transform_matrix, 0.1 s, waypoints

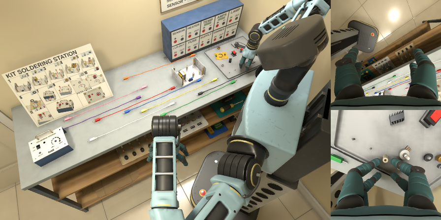R 195 -500 40, 0 -1 -100, -7 -100 1, 20, tips 19 -18 131, 19 18 131, -19 18 131, -19 -18 131. L 298 244 216, 0 0 -100, 94 35 1, 112, tips 19 66 131, 19 -66 131, -19 -66 131, -19 66 131. Base. Camera 137 479 963, 29 -46 -84, -88 -47 -5
right matrix: 0.998 -0.066 0.002 0.195 -0.066 -0.998 -0.006 -0.500 0.002 0.006 -1.000 0.040; gripper: 0.020; thumb: 0.019 -0.018 0.131; index: 0.019 0.018 0.131; middle: -0.019 0.018 0.131; ring: -0.019 -0.018 0.131
left matrix: -0.347 0.938 0.004 0.298 0.938 0.347 0.005 0.244 0.003 0.006 -1.000 0.216; gripper: 0.112; thumb: 0.019 0.066 0.131; index: 0.019 -0.066 0.131; middle: -0.019 -0.066 0.131; ring: -0.019 0.066 0.131
base: 0.000 0.000 0.000

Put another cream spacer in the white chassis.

right matrix: 0.998 -0.066 0.003 0.195 -0.066 -0.998 -0.007 -0.499 0.004 0.007 -1.000 0.030; gripper: 0.019; thumb: 0.019 -0.019 0.131; ring: -0.019 -0.019 0.131
left matrix: -0.347 0.938 0.004 0.298 0.938 0.347 0.004 0.243 0.002 0.005 -1.000 0.217
base: 0.000 -0.001 0.000
